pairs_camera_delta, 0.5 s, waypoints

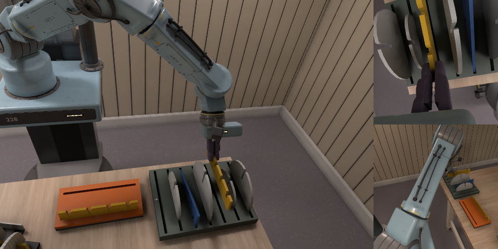R 70 84 712, 2 98 20, -97 7 -23, 5. Camera 641, 10 -74 -66

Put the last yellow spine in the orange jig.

position x=-20 y=-54 z=-51 rotation rx=-3.5 ry=+15.3 rz=+12.9 grip=-5
